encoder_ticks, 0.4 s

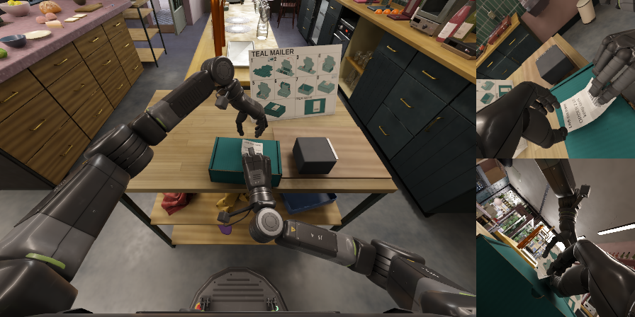R joints 27 27 -71 121 -58 -72 69, 451 -38 957, 86 -3 -51, 51 18 84, 0, tips 15 43 123, 23 51 125, 6 52 124, -11 43 56, -22 42 51. L joints 76 7 -59 60 85 -81 -45, 544 -40 982, 0 5 -100, 1 100 5, 36, tips 15 -21 124, 21 -72 126, 4 -73 125, -12 -73 122, -27 -75 110. Torso joints 313. Base. Head 0 49. Camera 83 0 1400, 64 0 -77, 0 -100 0
2357,2354,1246,3425,1384,1231,2836,0,15,43,123,23,51,125,6,52,124,-11,43,56,-22,42,51,2909,2131,1373,2728,3020,1127,1534,36,15,-21,124,21,-72,126,4,-73,125,-12,-73,122,-27,-75,110,313,0,0,2048,2048,2602

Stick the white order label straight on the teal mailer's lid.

2357,2354,1246,3425,1384,1231,2836,0,16,49,121,22,47,123,6,51,124,-11,44,55,-22,42,51,2889,2109,1340,2730,2988,1146,1557,36,15,-21,124,21,-72,126,4,-73,125,-12,-73,122,-27,-75,110,313,0,0,2048,2050,2601
